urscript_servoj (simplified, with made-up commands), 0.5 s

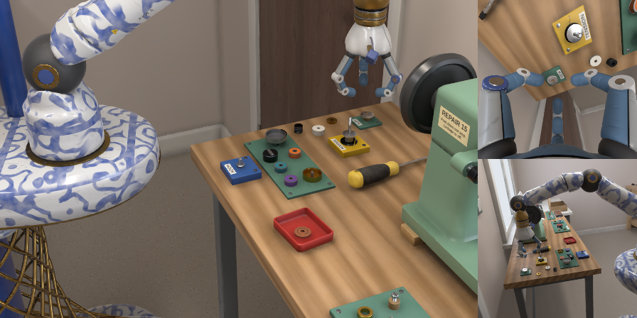R joints 8 49 26 62 -20 73 -125, 647 49 89, 0 0 -100, -77 64 0, 46, tips 0 -31 132, 27 15 133, -27 16 133. Torso joints 499. Base. Camera 306 -1210 738, 6 85 -53, 100 -8 -3
servoj([0.1444, 0.8602, 0.4509, 1.0845, -0.3550, 1.2662, -2.1798])
rq_move(172)
set_thumb([0.000, -0.031, 0.132])
set_index([0.027, 0.015, 0.133])
set_middle([-0.027, 0.016, 0.133])
set_torso([0.499])
set_base([0.000, 0.000, 0.0000])

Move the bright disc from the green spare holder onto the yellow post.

servoj([0.0729, 0.9934, 0.4378, 1.0054, -0.3916, 1.2126, -2.1808])
set_thumb([0.000, -0.031, 0.133])
